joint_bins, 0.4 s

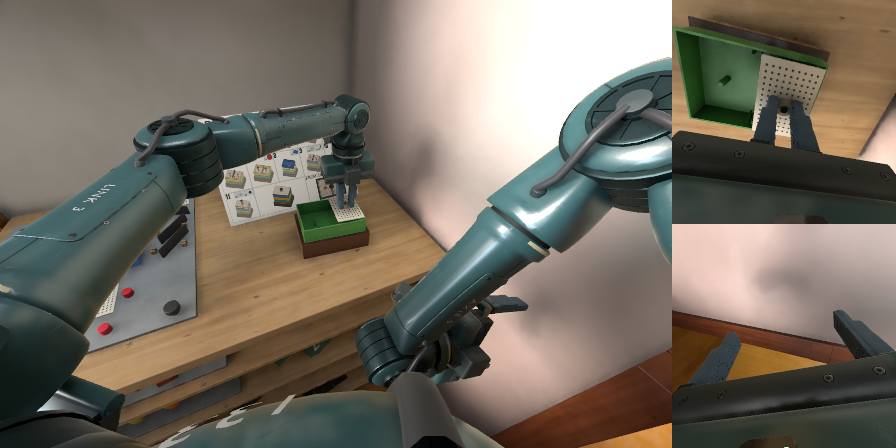R joints 108 -13 -139 118 -92 106 -101, 352 -170 93, 48 -82 -33, 38 -15 91, 110. L joints 90 16 -93 53 92 -88 68, 603 131 105, -1 1 -100, 51 -86 -1, 16. Torso joints 353. Base. Camera 110 22 488, 72 19 -67, 26 -97 0

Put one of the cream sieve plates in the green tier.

128 128 128 128 128 128 128 255 120 127 127 126 124 135 127 23 128 128 128 128
